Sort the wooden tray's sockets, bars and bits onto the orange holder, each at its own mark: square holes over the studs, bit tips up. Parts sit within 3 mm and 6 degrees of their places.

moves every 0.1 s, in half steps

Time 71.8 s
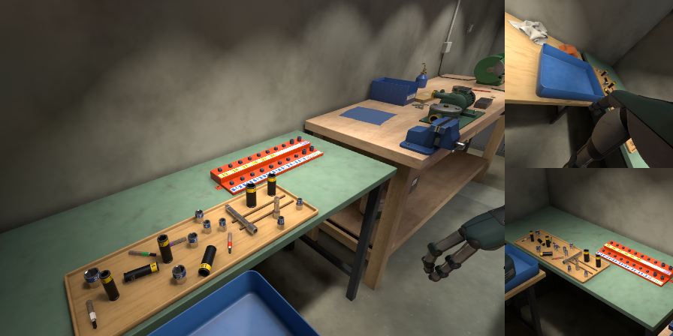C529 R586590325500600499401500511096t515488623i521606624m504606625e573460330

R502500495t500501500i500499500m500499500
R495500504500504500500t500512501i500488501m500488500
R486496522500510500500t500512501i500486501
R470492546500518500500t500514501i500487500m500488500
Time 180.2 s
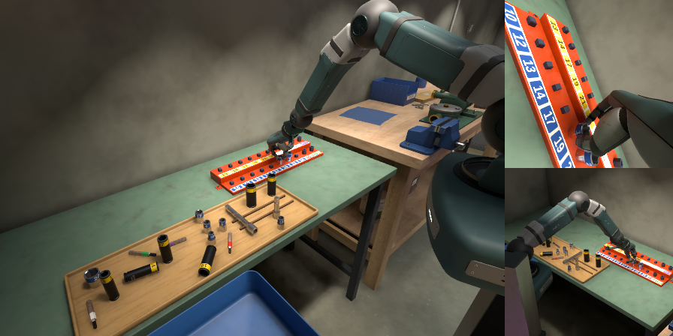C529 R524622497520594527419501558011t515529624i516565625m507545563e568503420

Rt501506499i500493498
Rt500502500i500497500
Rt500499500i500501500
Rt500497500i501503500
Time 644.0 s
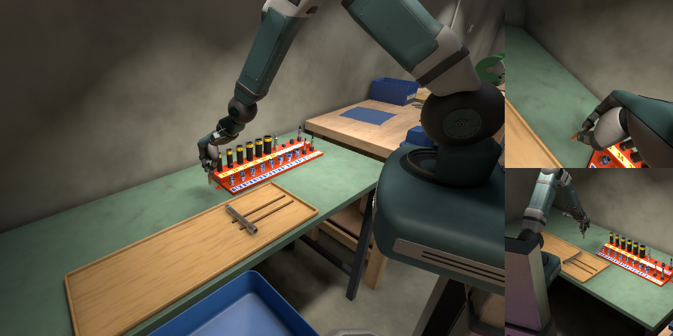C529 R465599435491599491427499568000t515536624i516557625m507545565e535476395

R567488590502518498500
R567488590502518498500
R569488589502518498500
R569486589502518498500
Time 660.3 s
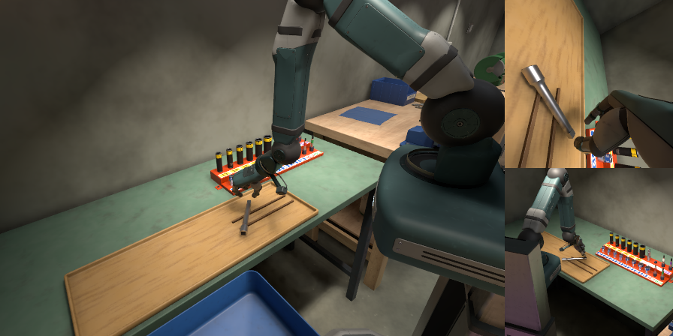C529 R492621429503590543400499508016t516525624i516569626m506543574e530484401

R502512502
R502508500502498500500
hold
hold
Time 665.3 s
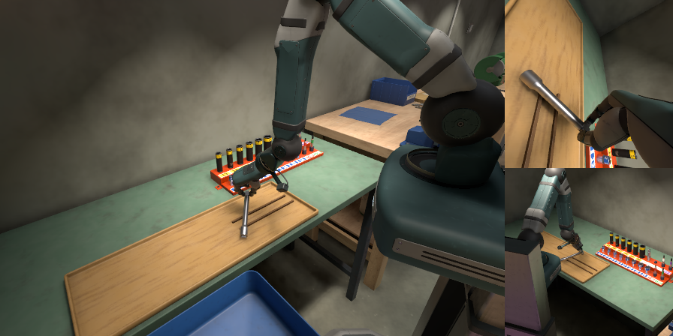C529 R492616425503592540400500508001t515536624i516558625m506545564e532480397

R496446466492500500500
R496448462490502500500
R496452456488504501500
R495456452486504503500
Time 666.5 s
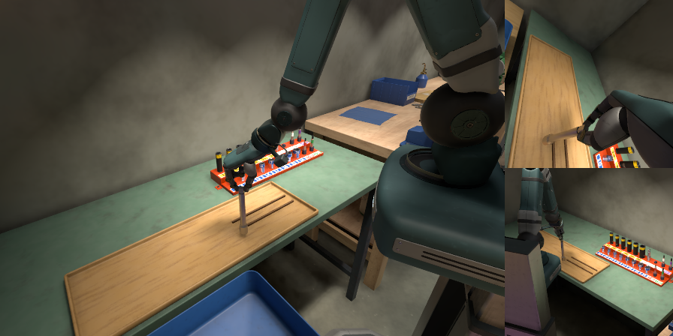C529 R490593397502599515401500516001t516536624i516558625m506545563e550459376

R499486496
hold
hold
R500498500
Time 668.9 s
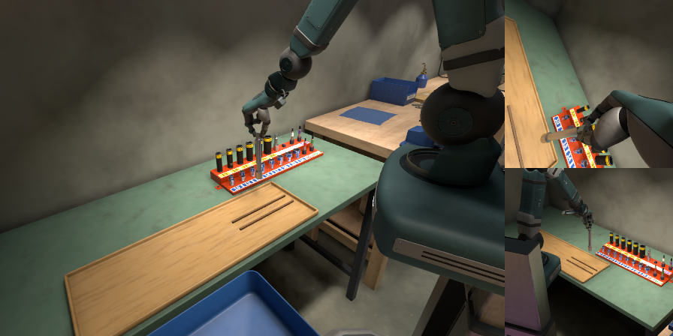C529 R503573441510598517412500548001t515536624i516558625m506545563e567454381

R536482605504518499500
R534482607503516497500
R535482609505516497500
R535482609506516499500
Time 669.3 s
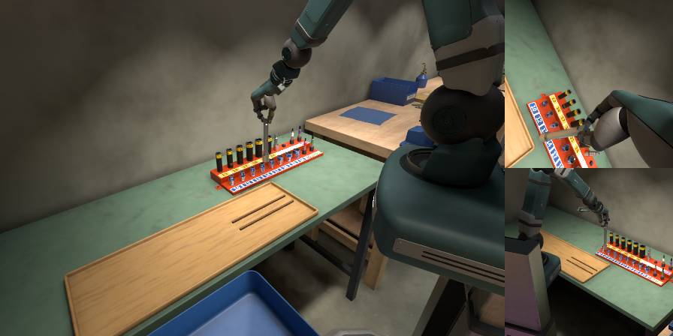C529 R509569463513597518419500559001t515536624i516558625m506545563e567456388

R536482607503514497500
R536482607503512497500
R534482607505512497500
R534482605505512497500
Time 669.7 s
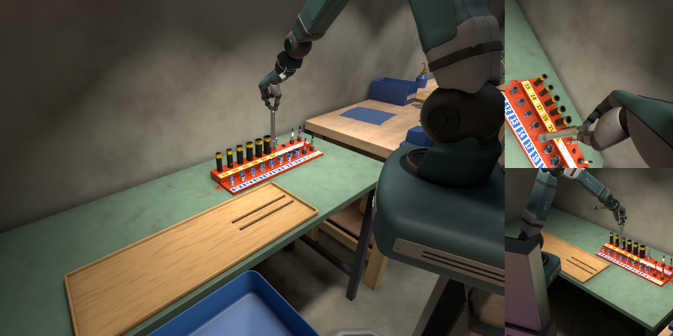C529 R516566485517597519425500566001t515536624i516558625m506545563e566460398

R534484605503510497500
R533488603503510497500
R533494603503508497500
R532502599505508497500
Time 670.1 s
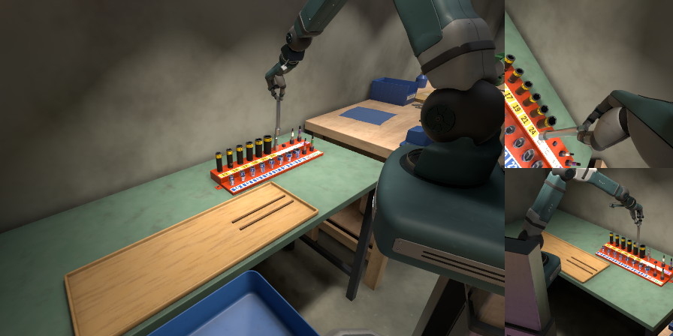C529 R523563506520596519430501572001t515536624i516558625m506545563e566467409

R531514592506506499500
R527522584503506497500
R522532573
R517542560504504499500
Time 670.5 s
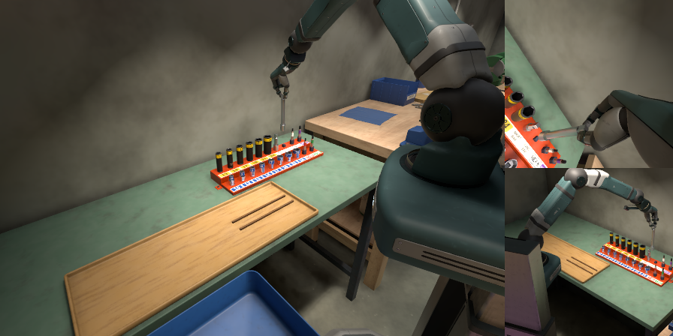C529 R528568524523595519433501574001t515536624i516558625m506545563e565477421

R513544542
R510542528502502500500
R506536517
R504528509
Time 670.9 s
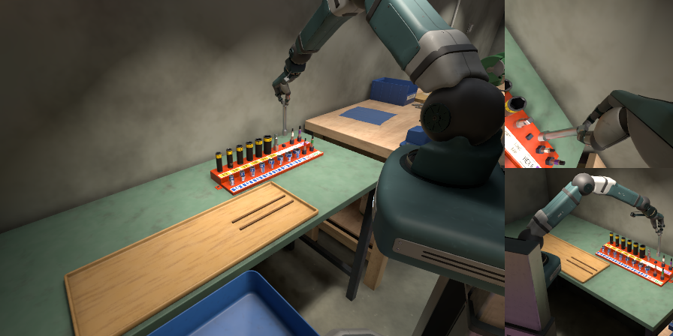C529 R531577531524595520435501576001t515536624i516558625m506545563e565485428

R501518506502500500500
R500512502
hold
R500502498
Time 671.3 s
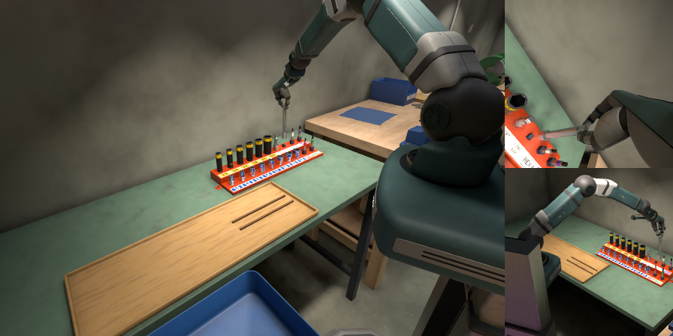C529 R531580532524595520435500576001t515536624i516558625m506545563e565486429

hold
hold
hold
hold
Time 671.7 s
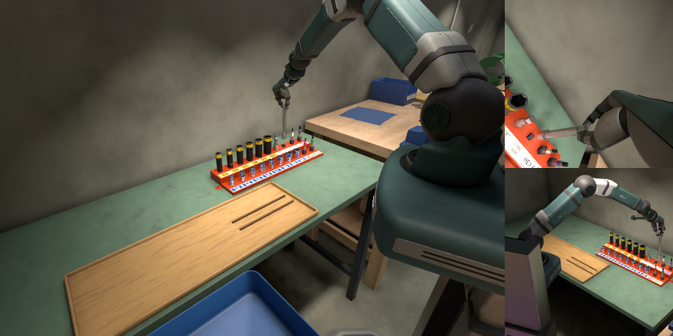C529 R531581532524595520435500576001t515536624i516558625m506545563e565486429

hold
hold
hold
hold
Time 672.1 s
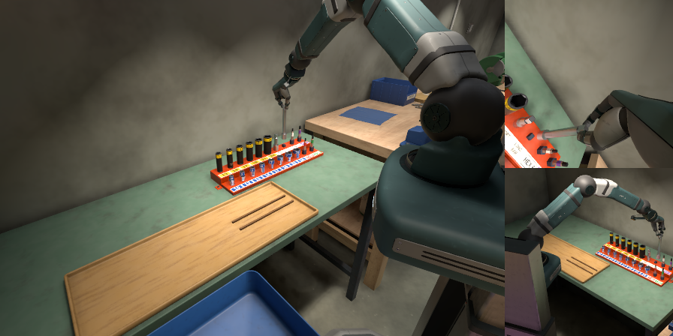C529 R531581532524595520435500576001t515536624i516558625m506545563e565486429

R502500498
R501504496500502502500
R501506494
R502506491500502502500
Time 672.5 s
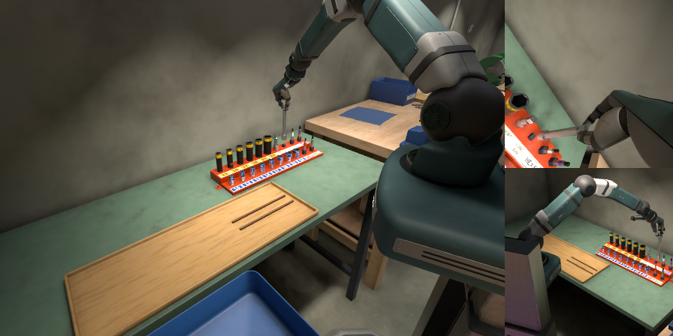C529 R531582531523595520435499576001t515536624i516558625m506545563e565486429

R502508491498502502500
R502508491498502502500
R502508491498502502500
R500506492500502502500
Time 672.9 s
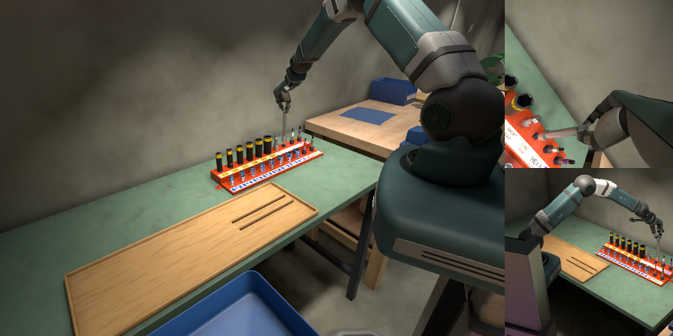C529 R531584530522596519437499577001t515536624i516558625m506545563e565486428

R500506492500502502500
R501504494
R501502496
hold
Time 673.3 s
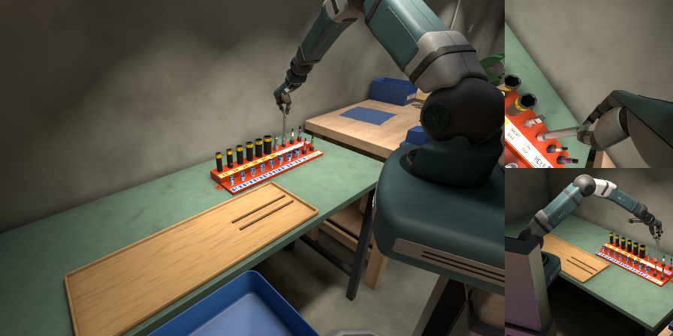C529 R531585529521596519437498578001t515536624i516558625m506545563e565486428

hold
hold
hold
hold
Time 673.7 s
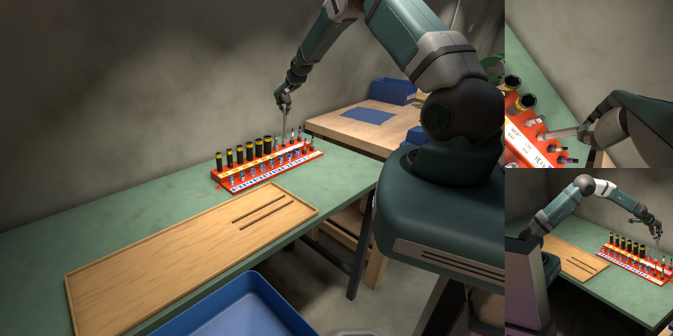C529 R531585528521596519437498578001t515536624i516558625m506545563e565485428

hold
hold
hold
hold
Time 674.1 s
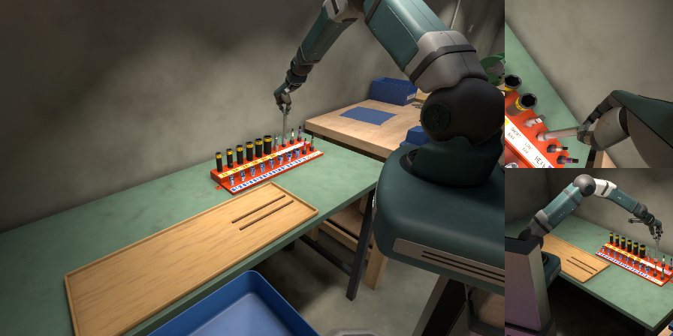C529 R531585528521596519437498578001t515536624i516558625m506545563e565485428

R500500500
hold
R500502498
R500502498
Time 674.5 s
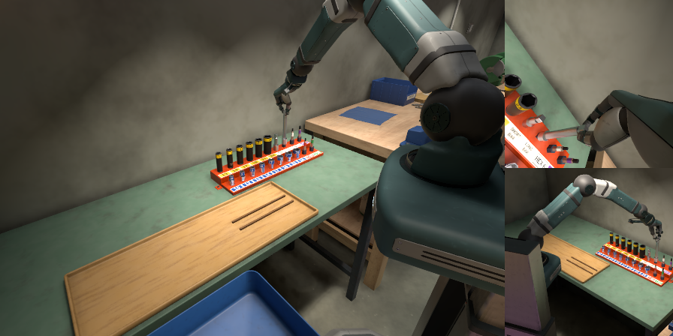C529 R531585528521596519437498578001t515536624i516558625m506545563e565486428

R500504498
R498504500
R500506500
R500504500
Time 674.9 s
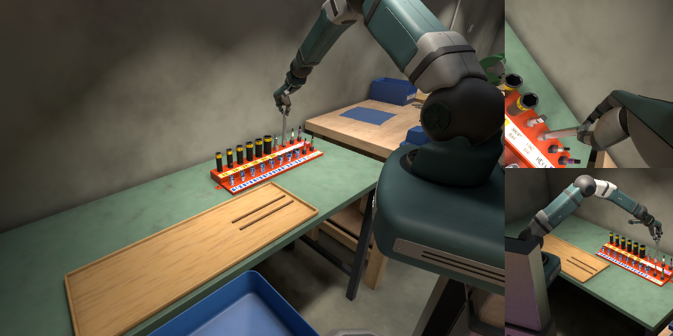C529 R531587528521596519437498578001t515536624i516558625m506545563e564486429

hold
hold
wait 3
R500506498
R500514498
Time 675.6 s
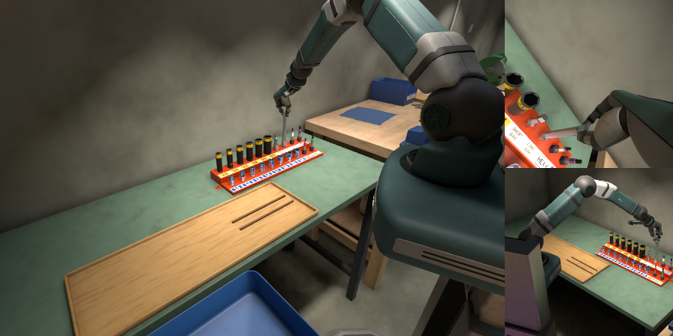C529 R531588528521596519437498578001t515536624i516558625m506545563e564487429

R500516498
R500512498
hold
hold
R500508500
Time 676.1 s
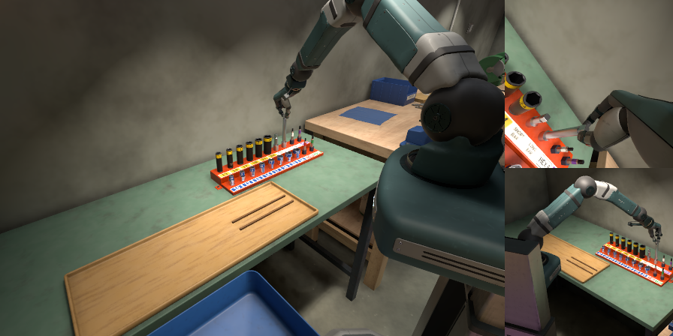C529 R531589528521596520437498578000t515536624i516558625m506545563e564488430

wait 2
R500500500500500500500
Rt503511497
hold
R500500500
R500498500
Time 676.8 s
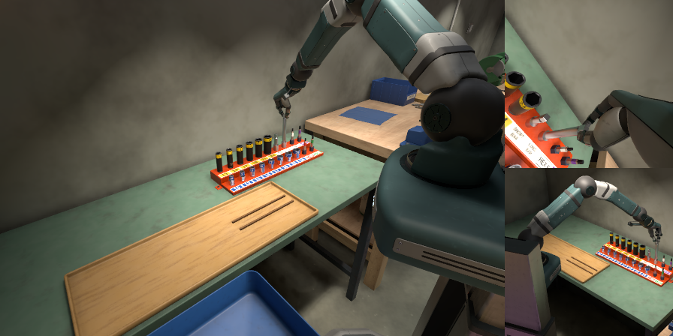C529 R531589528521596520437498578001t516536624i516558625m506545563e564487429

hold
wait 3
R500500500t501506498i501495498
Rt499500500i500499500
Rt500498500i500502500
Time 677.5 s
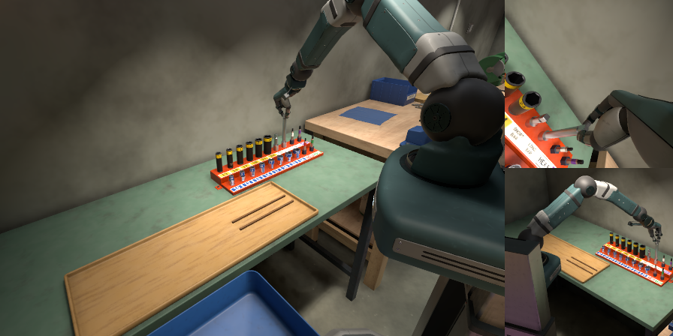C529 R531589528521596520437498578002t516535624i516559625m506545563e564487429

Rt500496500i499504500
Rt500489500i499511500m500500502
Rt500482500i499517500m500497504
Rt500486500i500513500m500499507
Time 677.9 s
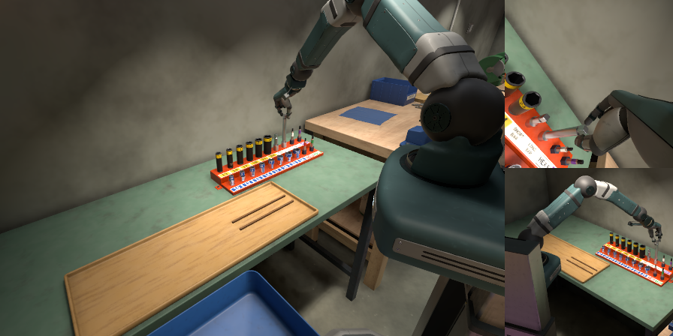C529 R531589528521596520437498578017t515525625i515570625m506544565e564487429

Rm500500506
Rm500500506
Rm500500505
hold
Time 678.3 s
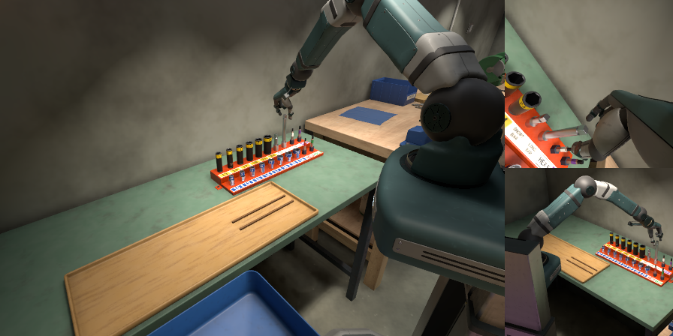C529 R531589528521596520437498578028t515517624i515577625m506543573e564487429

hold
hold
hold
R500494500
R500482500
